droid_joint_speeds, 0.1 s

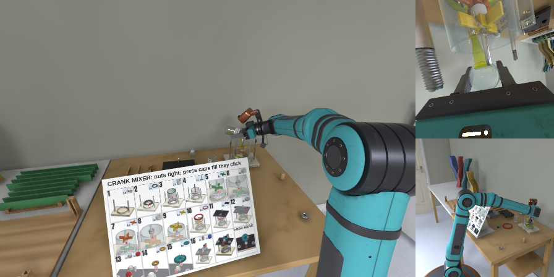R joints 1 10 102 74 61 -103, 822 170 954, 38 83 -42, -91 41 0, 51. Base. Camera -66 252 1393, 88 6 -47, 7 -100 -1

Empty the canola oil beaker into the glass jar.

[0.05, 0.03, 0.11, 0.48, 0.16, -0.36, 0.63, 0.000, 0.000, 0.00]
